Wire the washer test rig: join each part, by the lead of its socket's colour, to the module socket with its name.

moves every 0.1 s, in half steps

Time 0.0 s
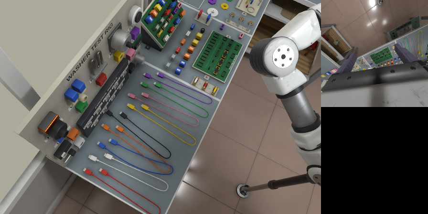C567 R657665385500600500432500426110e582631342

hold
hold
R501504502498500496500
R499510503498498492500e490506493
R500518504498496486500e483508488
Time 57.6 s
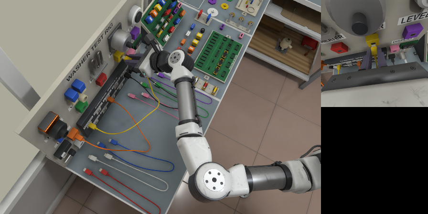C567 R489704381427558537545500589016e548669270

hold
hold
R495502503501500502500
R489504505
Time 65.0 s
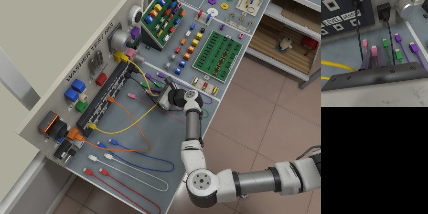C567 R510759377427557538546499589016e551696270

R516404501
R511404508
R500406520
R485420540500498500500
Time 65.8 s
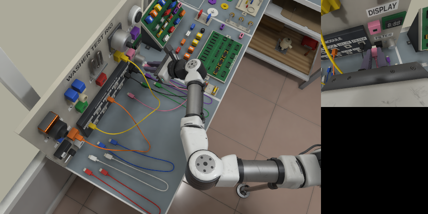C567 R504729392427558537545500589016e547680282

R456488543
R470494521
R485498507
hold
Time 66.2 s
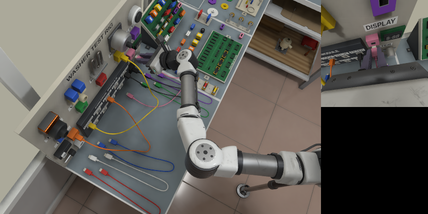C567 R498727398427557537545499589016e547679288

hold
R493502503
R485502507
R484502508
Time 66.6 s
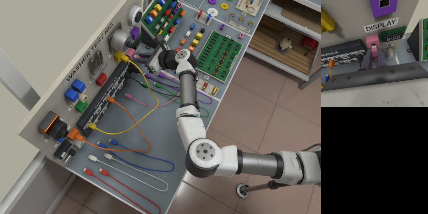C567 R496728399427557538545499589016e547680289

R485500507500498500500
R487500506
R485502507
R480502509
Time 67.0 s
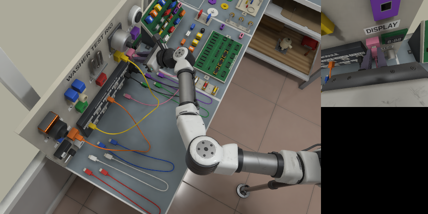C567 R495728400427558536544499590016e547679290

R478502510
R482502508
hold
hold
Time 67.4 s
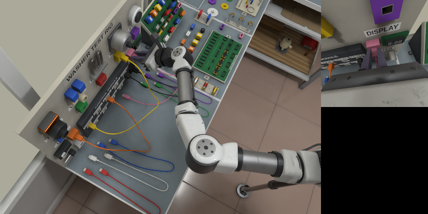C567 R493728401427558537545500589016e547680291

R496502502
R502502499
R504502498
hold
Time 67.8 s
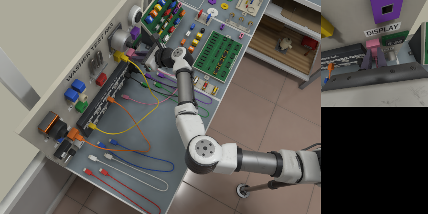C567 R493728401427557537545499589016e547680291

hold
hold
hold
R500500500500500500500
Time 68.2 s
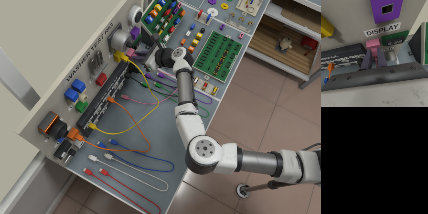C567 R493728401427557537545499589016e547680291

hold
hold
hold
R500500500500500500510
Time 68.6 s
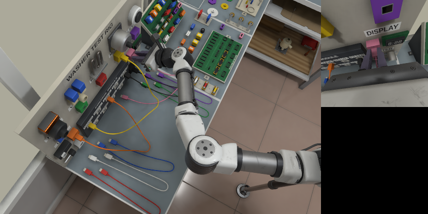C567 R493728401427557537545499589016e547680291

hold
hold
hold
hold
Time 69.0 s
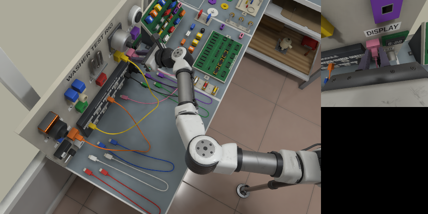C567 R493728401427557537545499589026e547680291

hold
R507496497
R533484485
R558474468500500500474
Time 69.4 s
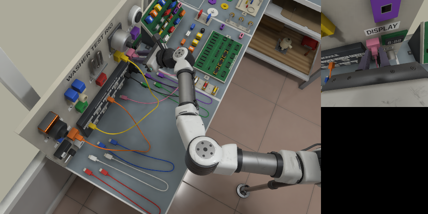C567 R496727399427557537545499589026e547679289

R573472448499498498500
R577478433499496498500
R576488421500494500500
R566502414500492500500
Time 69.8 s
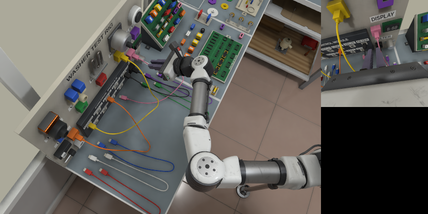C567 R511722386426557536543499590003e547677276

R552530416500490500500e509510443
R535554428499490498500
R516562453499492498500
R502552475500494500500
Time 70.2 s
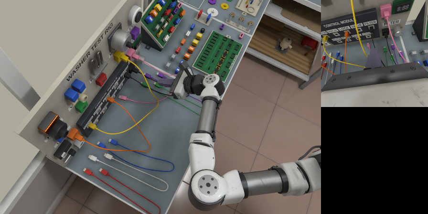C567 R519731372424558531537499593000e549681266

R497530488
hold
hold
hold
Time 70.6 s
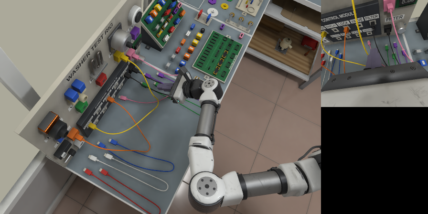C567 R519735370424557530536499593000e549683266

hold
R494502501500500500527
R470518501500496500500
R442536503499490498500
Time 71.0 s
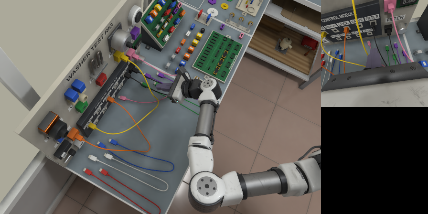C567 R516736370423557529535499594000e549683266

R420550504499488498500
R414558505500488500500
R416570504500492500500
R422578503500496500500
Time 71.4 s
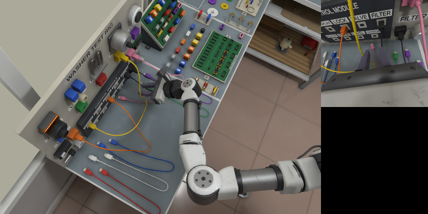C567 R499748372422558523527499596027e549690272

R424584502
R431584503
R444574504
R459558502
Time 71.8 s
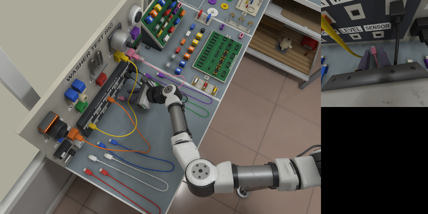C567 R484764373422558522526499596027e550698278

R474544501
R487534500
R496518500
hold
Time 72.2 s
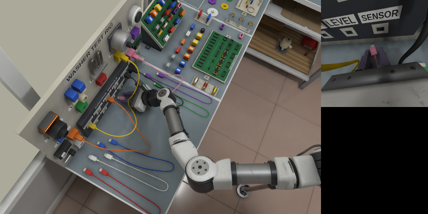C567 R481771373422558522527499596027e551702281

R500500500
hold
hold
R496500500
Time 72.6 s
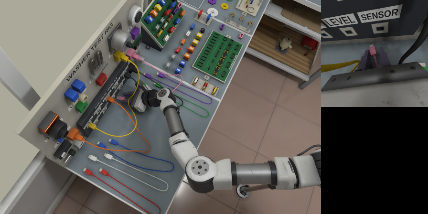C567 R481771373422558522527499596027e551702281

R490500498500500500473
R492500497
hold
hold
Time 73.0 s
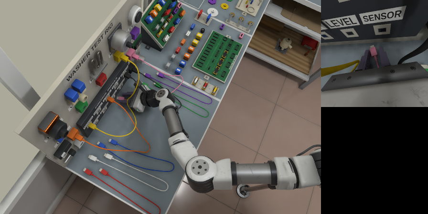C567 R479771372422558522527499596023e551702281

hold
hold
R500498500
R514478498
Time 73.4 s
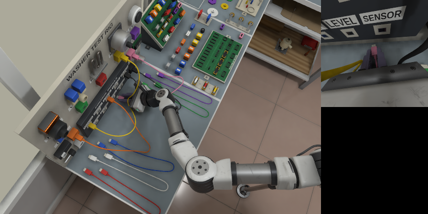C567 R479771372422558522527499596016e551702281

R533450496
R554430488500502500500e490458460
R568426480
R582440468500504500500
